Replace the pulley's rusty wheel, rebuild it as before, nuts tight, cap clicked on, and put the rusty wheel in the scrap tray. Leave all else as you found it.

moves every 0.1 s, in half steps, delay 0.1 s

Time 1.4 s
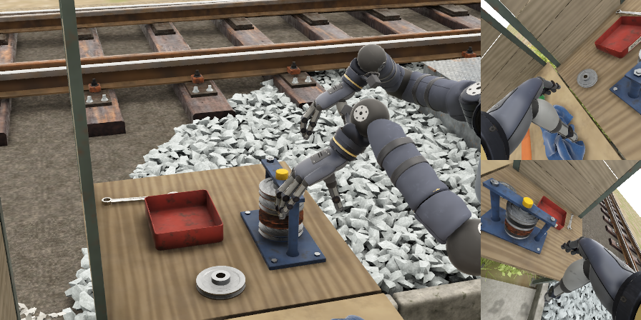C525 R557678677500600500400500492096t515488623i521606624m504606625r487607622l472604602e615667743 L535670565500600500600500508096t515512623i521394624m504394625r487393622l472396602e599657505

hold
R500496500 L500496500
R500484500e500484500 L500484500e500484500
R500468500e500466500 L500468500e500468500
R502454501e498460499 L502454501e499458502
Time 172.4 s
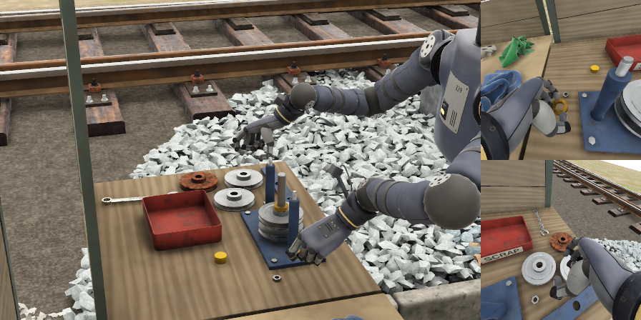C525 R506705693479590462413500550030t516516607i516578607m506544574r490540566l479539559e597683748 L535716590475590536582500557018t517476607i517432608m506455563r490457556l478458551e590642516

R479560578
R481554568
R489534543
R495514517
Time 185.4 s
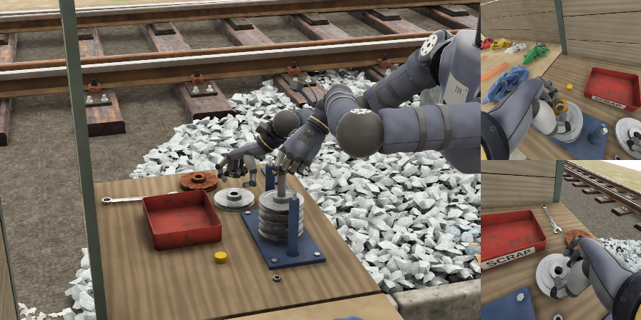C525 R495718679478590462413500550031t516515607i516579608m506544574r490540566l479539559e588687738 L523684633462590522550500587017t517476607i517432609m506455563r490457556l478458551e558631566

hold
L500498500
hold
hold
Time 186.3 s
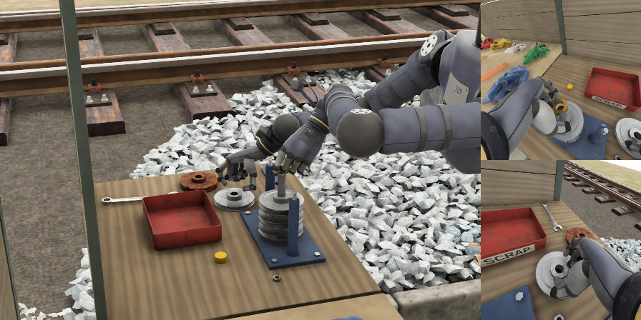C525 R495721679478590462413500550031t516515607i516579608m506544574r490540566l479539559e589688737 L523684633462590522550500587017t517476607i517432609m506455563r490457556l478458551e558631566

R501524498
R502512501
hold
hold
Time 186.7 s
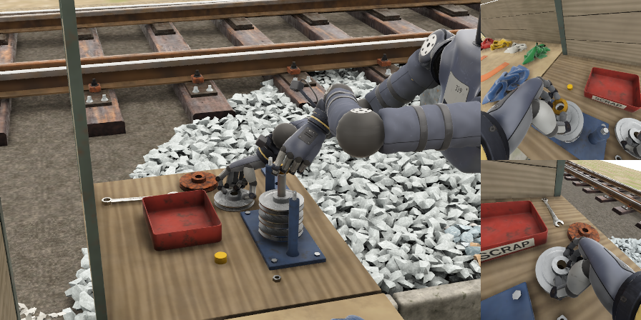C525 R495727679478590462413500550031t516515607i516579608m506544574r490540566l479539559e590689736 L523684633462590522550500587017t517476607i517432609m506455563r490457556l478458551e558631566

R500502500t501505499i501495500
hold
Ri500495500
Rt500504500i500495500
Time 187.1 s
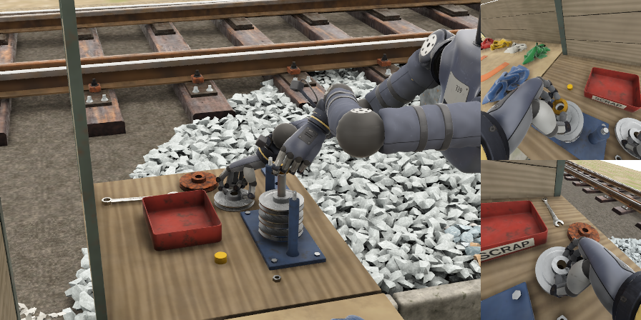C525 R495727679478590462413500550025t517519606i517574608m506544573r490540566l479539559e590689736 L523684633462590522550500587017t517476607i517432609m506455563r490457556l478458551e558631566

Ri500498500
Rt500504499i501495498
Rt501517495i503482492m500500498r500500498l500500498
Rt503528488i506472484m500500497r500500497
Rt504532485i507470481m500500497l501500497
R500500500t504533484i507468480m500500497r500500497
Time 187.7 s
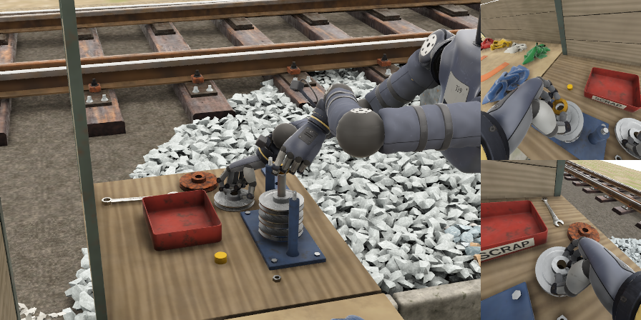C525 R495727679478590462413500550021t517522606i517572607m506544571r490540563l479539558e590689736 L523684633462590522550500587017t517476607i517432609m506455563r490457556l478458551e558631566

R500492500t504533483m500500497r500500497l501501498
R499480502m500500497l500500498
R497460501i507467479m500500497r500500497l500500498
R498440499
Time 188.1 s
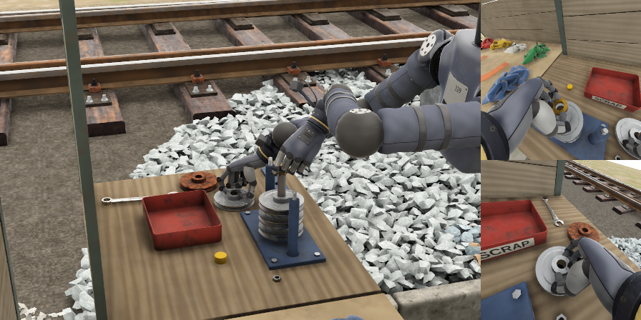C525 R495726679479590462413501550020t517523607i517574608m506544568r490540561l479540555e590688736 L523684633462590522550500587017t517476607i517432609m506455563r490457556l478458551e558631566

R503430499m500500497r500501497l500501498
R503436499
R500454500
R502476501m500501498r500501499l500501498
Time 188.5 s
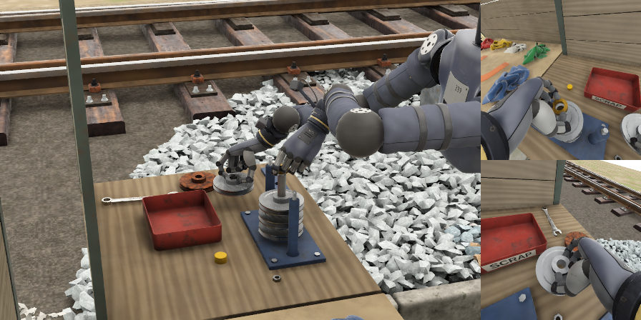C525 R494713679478590462414500550020t517523608i517574608m506544564r490541558l479541553e587686738 L523684633462590522550500587017t517476607i517432609m506455563r490457556l478458551e558631566

R502488501
hold
Rr499501499
hold
R504488501 L503500499
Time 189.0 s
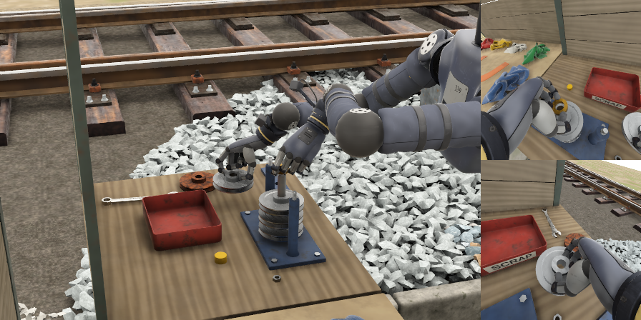C525 R494712679478590462413500550021t517523608i517574608m506545563r490542556l478541551e587685738 L523684633462590522550500587017t517476607i517432609m506455563r490457556l478458551e558631566

R517468505e500488515 L504506500
R531442508e505480526 L506512500
R543424511e505476530 L506514500
R550416514e504474532 L504512500
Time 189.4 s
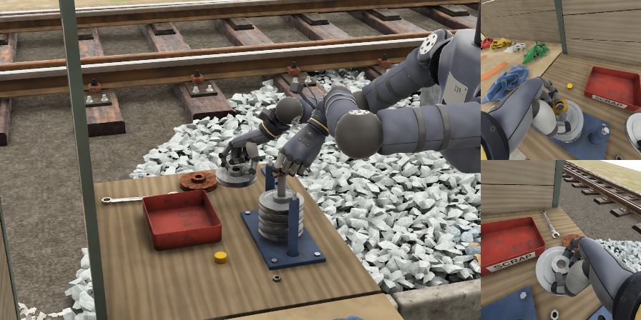C525 R497707680478590462413500550021t517523608i517574608m506545563r490542556l478541551e587683740 L523686633462590522550500587017t517476607i517432609m506455563r490457556l478458551e558632566

R550412514e503472531 L503508499
R549412513e500470528 L503504499
R546418514e498470525
R542428513e498472521 L503500499
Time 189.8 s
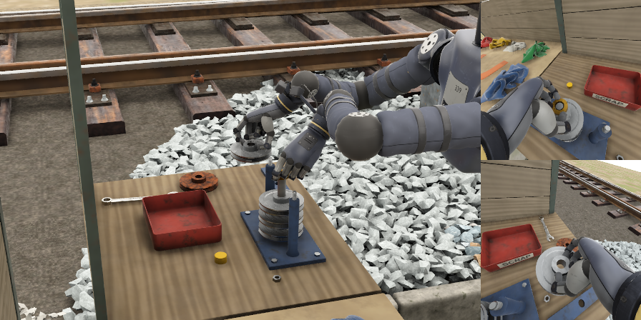C525 R508689683478590462414500550021t517523608i516574608m506545563r490542556l478541551e588677747 L523688633462590522550500587017t517476607i517432609m506455563r490457556l478458551e558633567

R527452507e497482512
R512474503e496492505
Re497498501
R502492501
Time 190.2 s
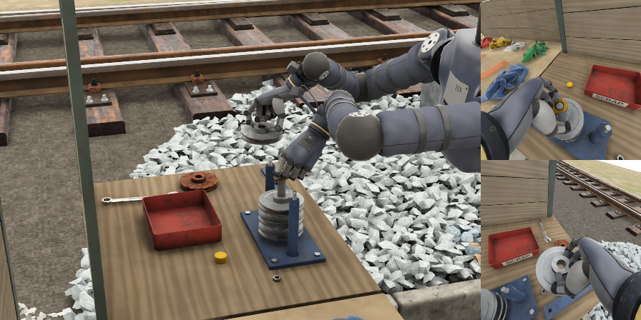C525 R514680685478590462413500550021t517523608i516574608m506545563r490542556l478541551e588673750 L524688633462590522550500587017t517476607i517432609m506455563r490457556l478458551e558633567

hold
hold
hold
hold
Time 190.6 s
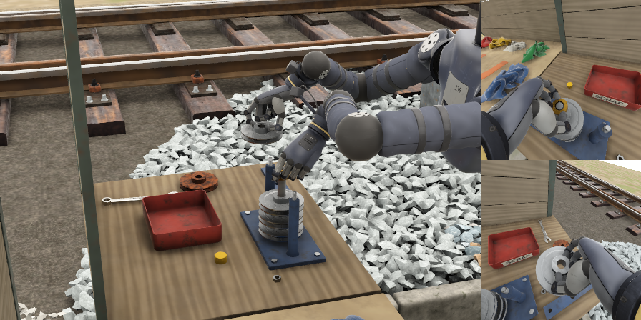C525 R514679685478590462413500550021t517523608i516574608m506545563r490542556l478541551e588673750 L523688633462590522550500587017t517476607i517432609m506455563r490457556l478458551e558633567

L503498499i502509496
hold
hold
L503512499
L503526499
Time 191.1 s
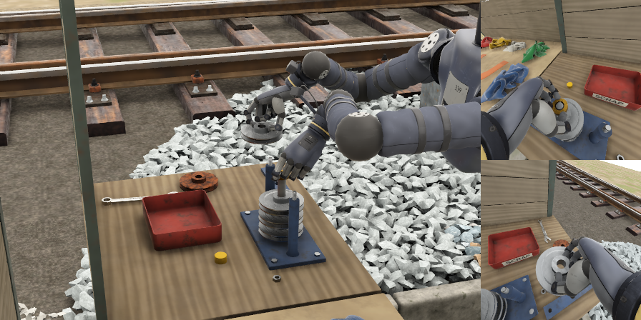C525 R514679685478590462413500550021t517523608i516574608m506545563r490542556l478541551e588673750 L524689633462590522550500587017t517476607i518432609m506455563r490457556l478458551e558634567

Rt504532481i507466480r500501500 L503532499
L503530499
L503530499
L503528499
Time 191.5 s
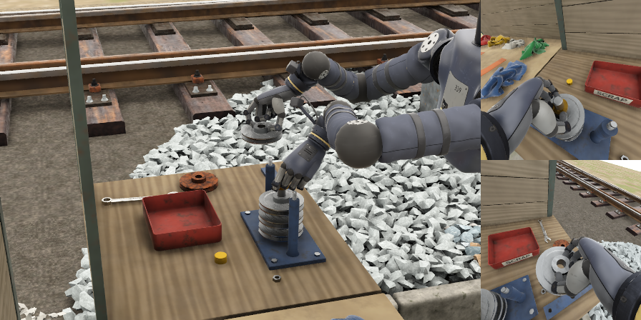C525 R514679685478590462413500550020t517524607i517574608m506545563r490543556l478541551e588673750 L524696633462590522550500587017t517476607i518432609m506455563r490457556l478458551e559638567

L503524499
L503518499
L503508499
L503502499
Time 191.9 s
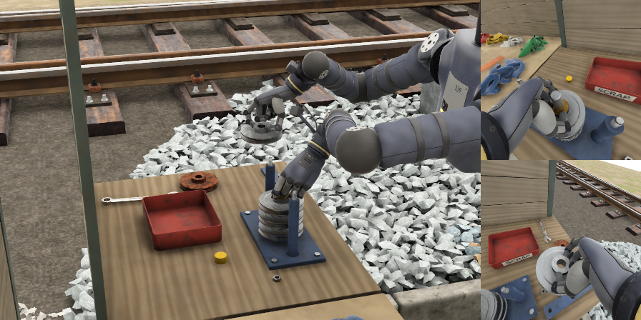C525 R513679685478590462413500550020t517524608i517574608m506545563r490543556l478541551e588673750 L524700633462590522550500587018t517476607i518432608m506455563r490457556l478458551e559641567

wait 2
Lt500497498i501505498
Lt500499500i500501500
Lt500502500i500499500
L502492501t499503500i499497500
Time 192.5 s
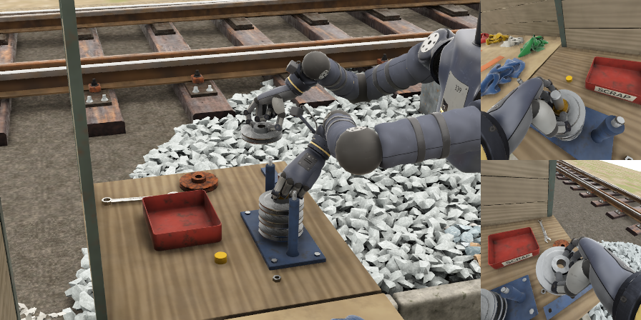C525 R514679685478590462413500550020t517524608i517574609m506545563r490543556l478541551e588673750 L524700633462590522550500587018t517476607i518432608m506455563r490457556l478458551e559641567

L502468501t499504500i499496500e497478501
L503442499t499507500i499491499m500501503r500501502l500501501e497464497
L501422496t499505500m500501507r500503503l500500503e498452488
L500416489498504499500i499496499m500502507r500502506l500501503
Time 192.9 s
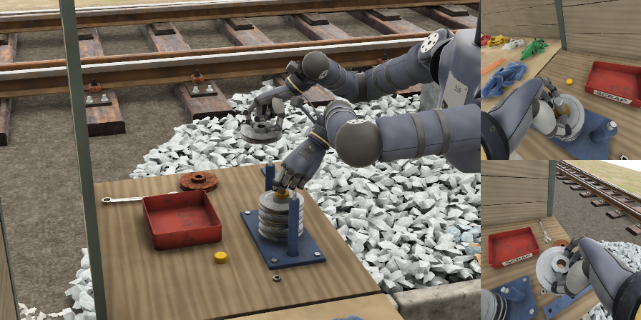C525 R513679685478590462413500550020t517524608i517574609m506545563r490543556l478541551e588674750 L524692633462590522550500587027t516483607i517425608m506456564r490458557l478459552e558637567

L497436458493520495500m500501507r500501504l501502506
L492466423491536490500m500500505
R503494497502500501500 L488488400490550487500r500500502l500500503
L488504390486556488500r500500502l500500502e566476363
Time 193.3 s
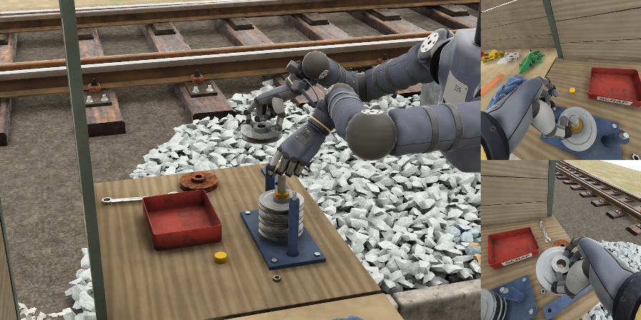C525 R514680685478590462413500550020t517524608i517574609m506545563r490543556l478541551e588673750 L523681622471593524566501575029t516484607i516422607m506457573r490460561l479461557e562628554

L489524392483562489500m500500501r500500502e576486375
L491546406480566490500r500500502e577504395
R501492503e499498502 L491572425479564494500r500500502e560518425
Re501494503 L493590443478562496500r500500502e543526453
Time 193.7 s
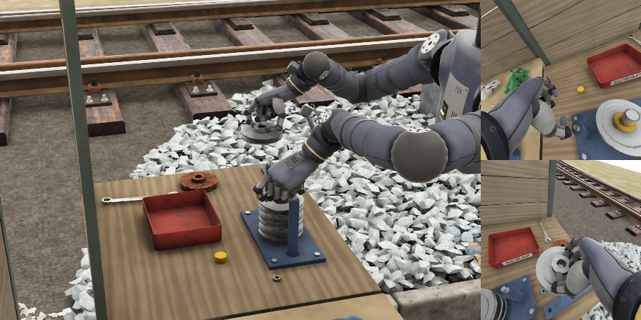C525 R514680685478590462413500550020t517524608i517574609m506545563r490543556l478541551e587674750 L521689600490598520593502537029t516484607i516422607m506457574r490460564l478461559e577625528

L495600455480560496500e526528474
L498606462481556499500e517530483
L498600467481552499500e507528494
L499588471483546500500e496520505
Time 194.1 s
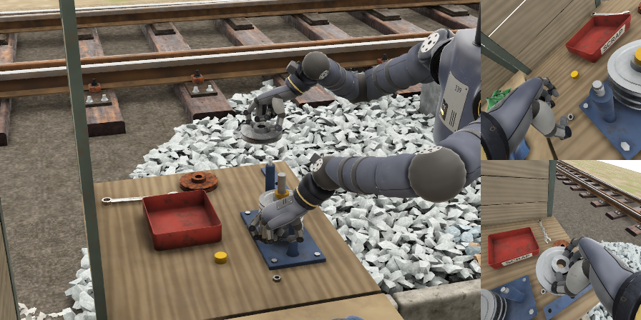C525 R513679685478590462413500550020t517524608i517574609m506545563r490543556l478541551e588673750 L520713589500600505599501489029t516484607i516422607m506457574r490460566l478461559e584632520

L500556483489530500500e497510503
L500524494496514500500
L501506498
hold
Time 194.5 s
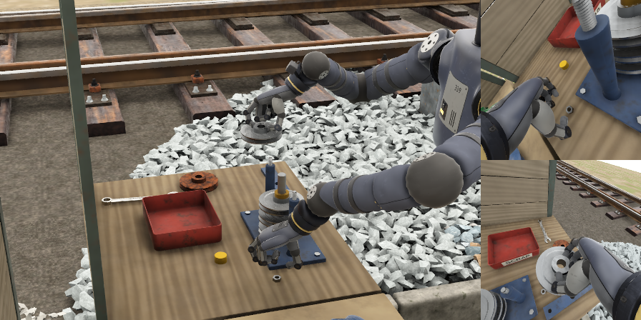C525 R513679685478590462413500550020t517524608i517574609m506545563r490543556l478541551e587673750 L519721586500600500597500474029t516484607i516422607m506457574r490460566l478461559e584634521

hold
hold
R509488467 L503512499500504500500t500498499i500504500
R516484433 L504524500500506500500t501496499i501505500
R520482407 L503530497500506500500t501495499i501505500
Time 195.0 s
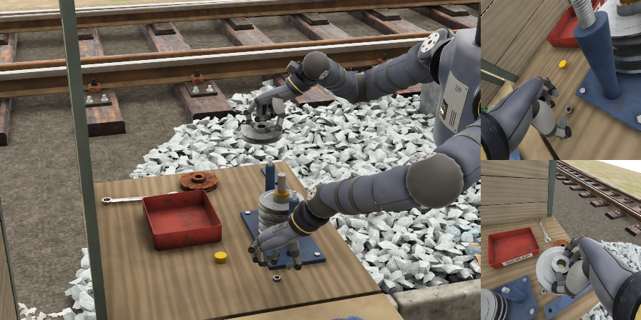C525 R514679683478590462414500550020t516524607i517574609m506545563r490543556l478541551e586674748 L519722586500600500596500473029t516484607i516423607m506457574r490460566l478461559e583635521

R521484399 L501528496t501495500i501504500
R522488397e445512417 L503526497500502500500
R523492399e450508415 L504520501i500501500
R523498399e457508414 L504512501t500502500i500501500
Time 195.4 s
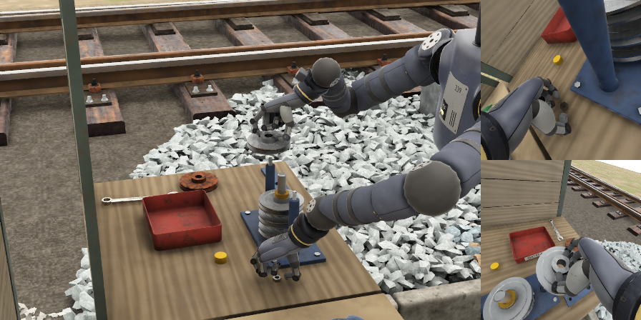C525 R518677661478590462414500550020t516524607i517574609m506545563r490543556l478541551e574678731 L520729586500600500595500470020t517478606i517429607m506457574r490460566l478461559e583638522

R523502399e466508413 L500504500t500499499i500504499m500500498r500500499l501500499
R523504406e475506417 Lt500500499i500501500m500499500r500500501l501500501
R520504418e482504428 L502500501t500496499i500503499m500500499r500500499l500500499
R513502447t505531481e488502454 Lt500499501i500498501m500500501r500500501l500500501
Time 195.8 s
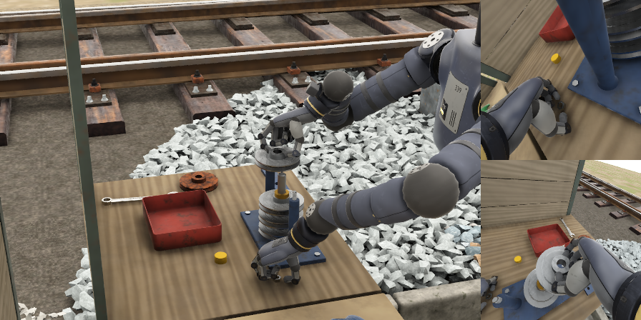C525 R523679639478590463413500550020t516524607i517574609m506545563r490543556l478541551e567680712 L520731586500600500595500470018t517477606i517432607m506456573r490460565l479461559e583640522

R506496479e495500481
R503494497e499500497
Re499500502 Li499498501
hold
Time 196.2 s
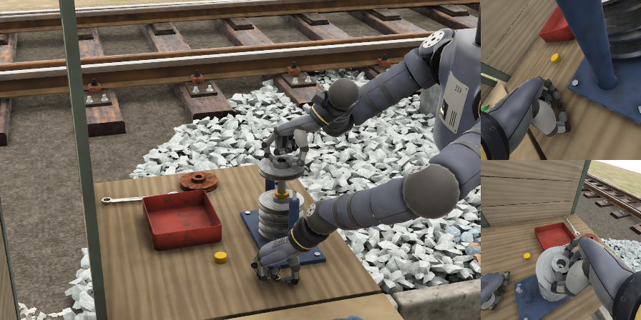C525 R524680632478590463414500550020t517524607i517574609m506545563r490543556l478541551e566680705 L520731586500600500595500470018t517476607i517430608m506456574r490460566l479461560e583640522

hold
L501500498500502500500t500496499i500504500
Lt501495500i501505500
Li501505500
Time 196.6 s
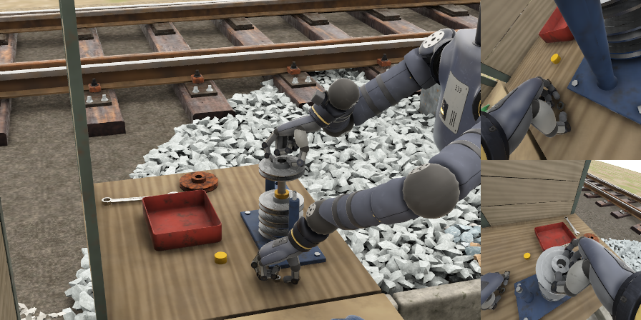C525 R525680632478590462413500550020t517524607i517574609m506545563r490543556l478541551e566680705 L520731586500600500595500469017t517476607i517431608m506456574r490460566l479461560e583640522

Li501505500
Lt500499500i500505500
Lt500498499i500505500
Lt500497499i500505500
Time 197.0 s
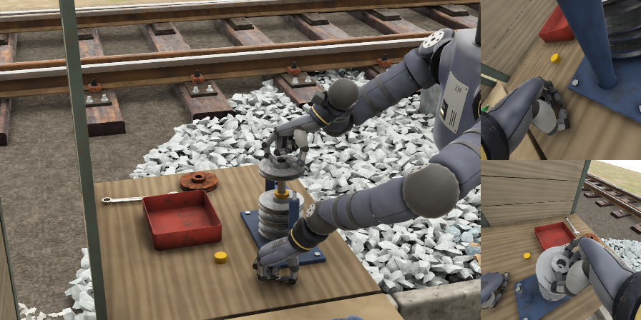C525 R525680632478590462413500550020t517524607i517574609m506545563r490543556l478541551e566680705 L520731586500600500595500469009t518471607i518438608m506456574r490460566l479461560e583640522

Lt500496500i501505500
Lt500501500i500501500
L502498501t500498498i500502498m500500499r500500499l500500499
L502490501t501495497i501505497m500500497r500500497l500500497
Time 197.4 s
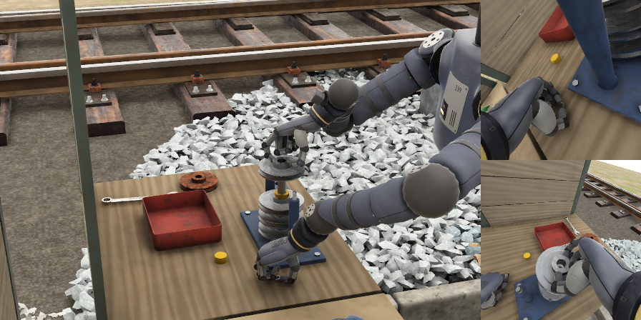C525 R525680632478590462413500550020t517524607i517574609m506545563r490543556l478541551e566680705 L520731586500600500595500469007t517470607i518440608m506456574r490460566l479461560e583640522

L502480501t501492497i501506497
L502466501t500494498m500500497r500500497l501500497
L502456501t500493497i502509496m500500497r500500497l501499498
L502466501m500500497l501499498
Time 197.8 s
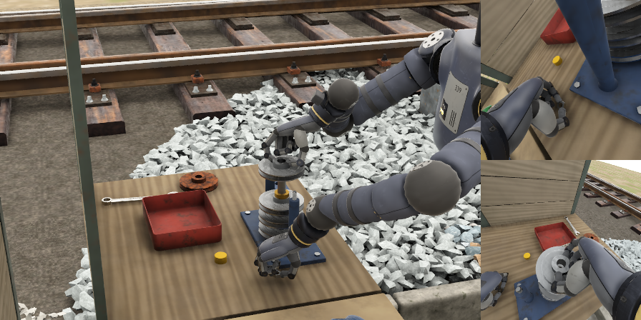C525 R524680632478590462413500550020t517524607i517574609m506545563r490543556l478541551e566680705 L520727586500600500595500469005t518468606i518440608m506456571r490460563l479461557e583637522

L503482499m500500497r500500497l500500498e501486498
Le501490498
Lm500500497r500500497l500500498
L500498500
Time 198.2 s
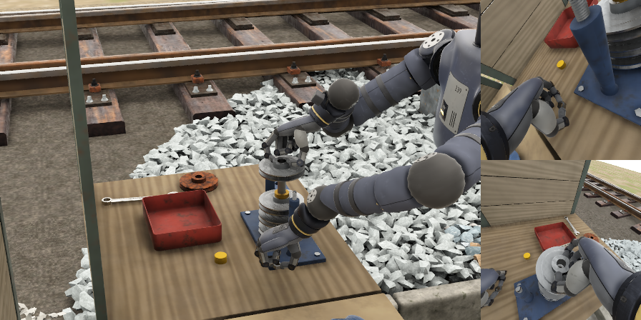C525 R525680632478590462413500550020t517524607i517574609m506545563r490543556l478541551e566680705 L520722586500600500595500469004t518468606i519440608m506456567r491460560l479460554e584634521

Lm500500497r500499498l500499498
hold
R504500501
R506508502 Lm500499499r499499499l500499499
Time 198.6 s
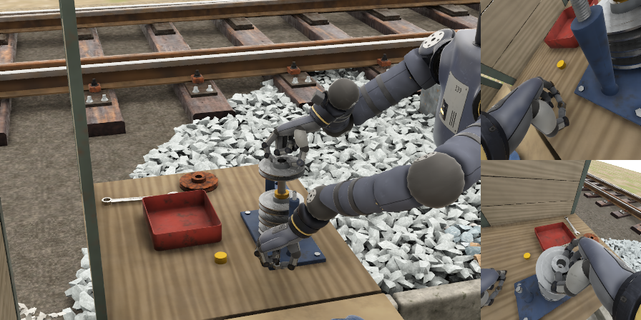C525 R525680632478590462413500550020t517524607i517574609m506545563r490543556l478541551e566680705 L520722586500600500595500469004t518468606i519440608m506456564r491459557l479459552e584634521

R506510502
R503508503
R502504501 Lr500499499
R502500501
